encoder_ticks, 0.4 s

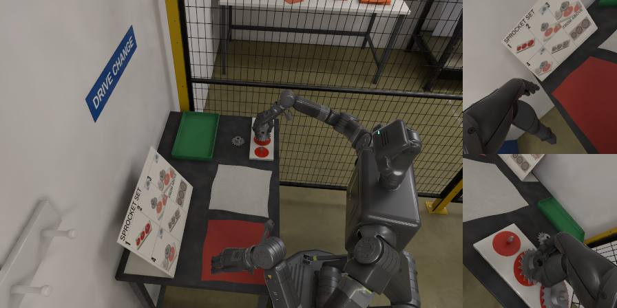R joints 21 61 -2 91 76 -73 -23, 471 -458 914, 0 1 -100, 90 43 0, 29, tips 16 24 124, 20 67 126, 4 69 125, -12 62 122, -28 63 110. L joints 42 54 -14 126 55 -102 38, 429 301 1029, 0 0 -100, -100 0 0, 96, tips 15 12 123, 21 -106 124, 4 -106 125, -13 -107 122, -28 -104 102. Torso joints 293. Base. Camera 335 728 2073, 16 -65 -75, -97 -26 1
2283,2742,2028,3086,2916,1215,1783,29,16,24,124,20,67,126,4,69,125,-12,62,122,-28,63,110,2522,2665,1884,3485,2669,882,2478,96,15,12,123,21,-106,124,4,-106,125,-13,-107,122,-28,-104,102,293,0,0,2048

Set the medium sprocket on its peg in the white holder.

2269,2736,2029,3083,2912,1228,1776,15,18,50,116,21,51,120,5,59,121,-12,62,122,-28,63,110,2521,2665,1884,3485,2669,883,2478,96,15,12,123,21,-106,124,4,-106,125,-13,-107,122,-28,-104,102,294,0,0,2048
